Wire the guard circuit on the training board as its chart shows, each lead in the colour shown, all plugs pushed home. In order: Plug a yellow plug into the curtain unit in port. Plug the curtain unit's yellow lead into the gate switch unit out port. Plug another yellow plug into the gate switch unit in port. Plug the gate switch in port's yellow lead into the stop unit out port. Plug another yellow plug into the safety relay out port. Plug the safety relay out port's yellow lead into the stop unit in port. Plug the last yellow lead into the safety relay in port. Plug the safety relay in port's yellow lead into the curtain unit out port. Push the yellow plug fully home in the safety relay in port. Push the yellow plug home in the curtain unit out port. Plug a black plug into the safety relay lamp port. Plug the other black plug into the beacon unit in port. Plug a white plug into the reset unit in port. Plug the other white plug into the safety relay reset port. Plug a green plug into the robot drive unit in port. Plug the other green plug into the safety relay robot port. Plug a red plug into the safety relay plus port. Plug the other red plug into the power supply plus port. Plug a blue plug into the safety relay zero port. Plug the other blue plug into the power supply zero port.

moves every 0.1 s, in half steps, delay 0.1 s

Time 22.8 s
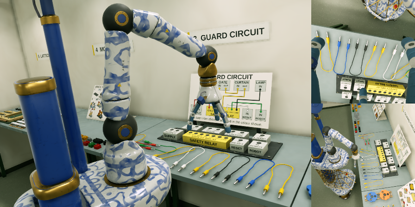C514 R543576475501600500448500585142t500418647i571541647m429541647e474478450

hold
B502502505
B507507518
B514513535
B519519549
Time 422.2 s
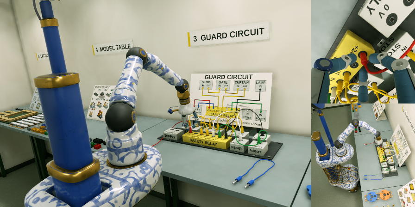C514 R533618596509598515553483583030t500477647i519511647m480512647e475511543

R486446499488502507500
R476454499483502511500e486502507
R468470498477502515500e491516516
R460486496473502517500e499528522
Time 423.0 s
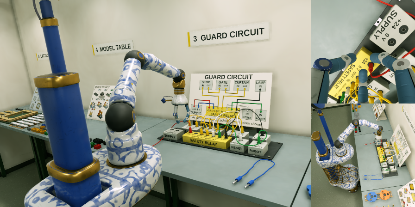C514 R517608594489598484555520581030t500477647i520512647m480511647e473519549

R433532491471502521500
R432532491471504521500
R432534491471504523500
R433536491471504523500
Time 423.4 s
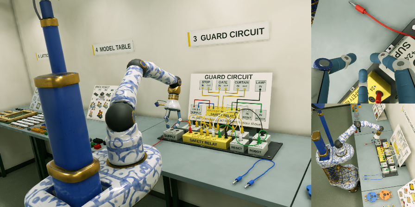C514 R502615591474589463552545572030t500477647i520512647m480511647e473531555

R435536491471504521500
R435536491473504521500
R437540491475504521500
R441544491477502519500
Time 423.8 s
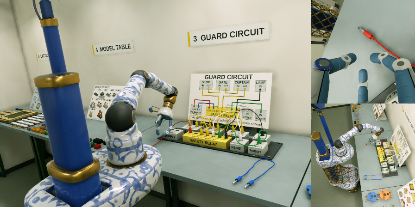C514 R489621589462576448546565561030t500477647i520512647m480511647e475541558

R456538492483502515500
R478520495
hold
hold
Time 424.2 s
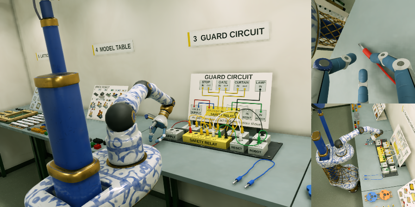C514 R479628588454565439539576551030t500477647i520512647m480511647e475553560

hold
R487512489500498500500
R477524477500496500500e472490505
R479526481500496500500e476498505
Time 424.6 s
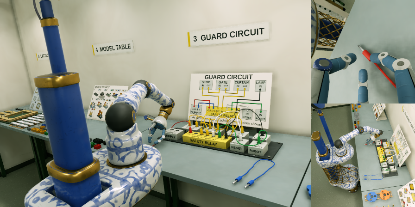C514 R477630586454565439539576552030t500477647i520512647m480511647e474552560

R490524490e488510505
R496522496
R498518498
R500510498
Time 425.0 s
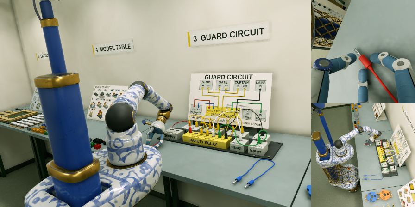C514 R475635584455564438538576552029t500477647i520510646m480511646e471553561

hold
Rm500503501
Ri500504501m500504501
Rt500503500i498503501m502503501
Rt500505500i496501501m504501501
Rt500505500i496501501
Rt500506500i495500501m504500501
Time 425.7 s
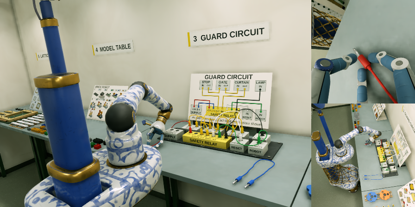C514 R475636584455565438538576552024t500480647i518508646m482508646e471554561

Rt500505500i495500501m505500501
Rt500505500i495500500m505500500
Rt500505500i494499500m506499500
Rt500505500i498502500m501502500
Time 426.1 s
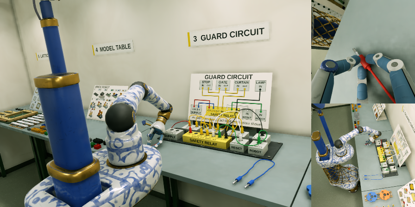C514 R475636584455565438538576552013t500486647i514505647m486505647e471554561

Rt500506500
Rt500501499i496500499m504500499
Rt500503498i492497497m509497497
Rt500506496i487495494m513495494
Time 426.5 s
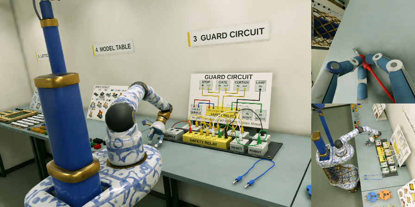C514 R475636584455565438538576552010t500490647i513505647m487505647e471554561

Rt500509495i486494492m514494492
Ri486495493m514495493
Rt500507496
hold
Ri486496493
Rt500497499
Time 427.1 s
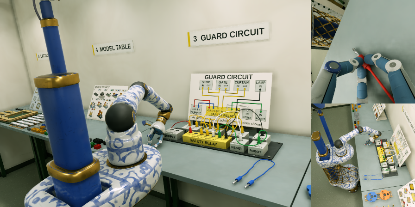C514 R475636584455565438538576552007t500492645i512504647m488504647e471554561

Ri491497496m508497496
Rt500497499
Rt500496500m509499497
Rt500496500i491499497
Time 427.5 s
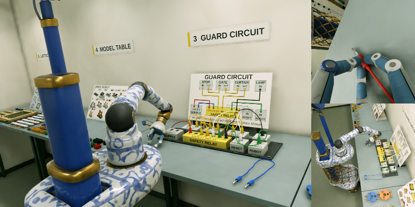C514 R475637584455565438538576552009t500488645i512503647m487503647e471554561

Rt500495501
Ri494500498m507499497
hold
hold
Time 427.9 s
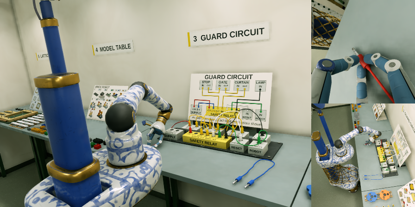C514 R475637584455565438538576552013t500483645i513503647m487503647e471554561

hold
R502486502502498500500
R504472504504498498500
R506460508510496492500
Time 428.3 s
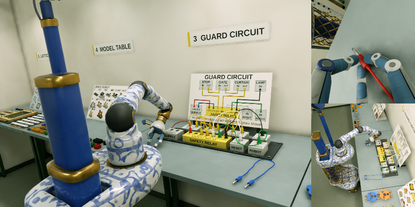C514 R476634584456566439538575554013t500483645i513503647m487503647e470551561

R511452512517492487500
R515446517523490485500
R521444521525490483500
R523446527527488483500
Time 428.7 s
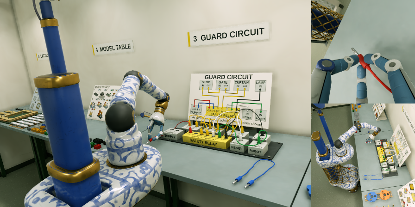C514 R479623588467579448542561567013t500483645i513503647m487503647e465535558

R525448529529488483500
R527450529531488482500
R529450529531488482500
R530452531531488482500
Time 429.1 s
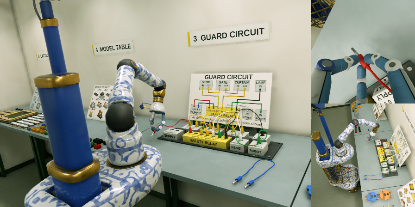C514 R485614594480591464542541581013t500483645i513503647m487503647e461524553

R530454531531488484500
R530458531531488484500e480452469
R532462531533490484500e483456471
R530474531533492486500
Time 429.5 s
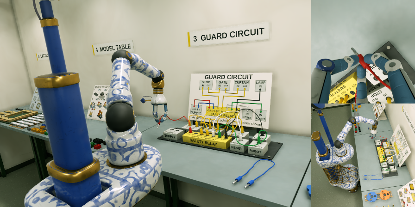C514 R493603602495599489537512592013t500483645i513503647m487503647e457511545

R532484531533496486500
R534492532535498486500
R534498532535498486500
R532504533535498486500
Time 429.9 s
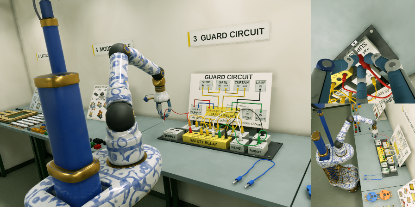C514 R499601609504599511535488593013t500483645i513503647m487503647e457506541

R532506533533498486500
R529512529531498488500
R525522523527498489500
R517536515522498491500
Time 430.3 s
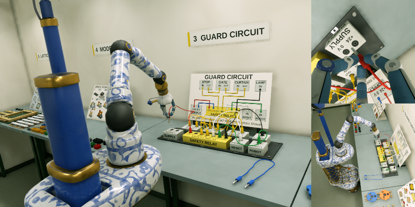C514 R506603617512593534532464588013t500483645i513503647m487503647e460502538

R508544510516500495500
R504530504510500498500
hold
hold
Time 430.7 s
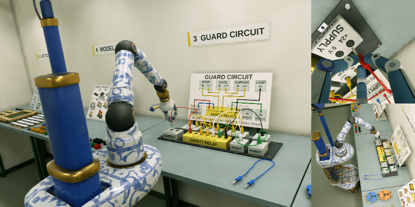C514 R508610619515589543529454584013t500483645i513503647m487503647e465503539

hold
R500514500
R498526502
R500524502
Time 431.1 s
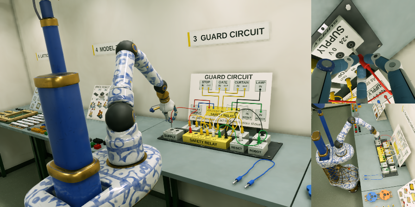C514 R508613619515589543529454584013t500483645i513503647m487503647e466504540

R500514500
R500510498
R498510498
R498506496
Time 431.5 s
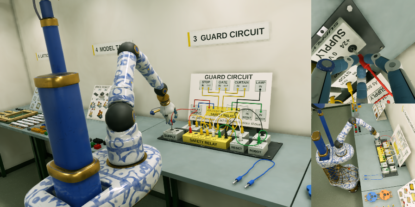C514 R508616619515589544529454584013t500483645i513503647m487503647e467505540

R498502492
R498504490
R498506490
hold
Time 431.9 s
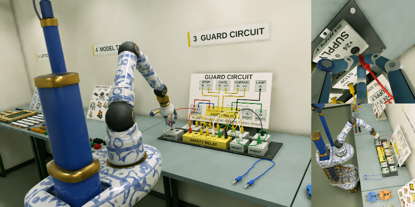C514 R507616618515589544529454584013t500483645i513503647m487504647e468505540

hold
hold
hold
hold
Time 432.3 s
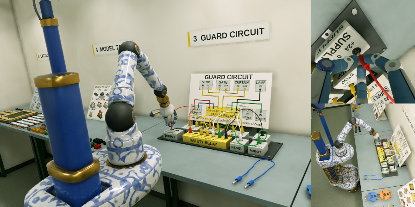C514 R507617617515589544529454584013t500483645i513503647m487503647e468505540

Ri495500498m506499498
R500502500i498500499m502500499
Ri501500500m499500500
Rt500498500i501501500m499501500
Rt500497500i502501500m499501500
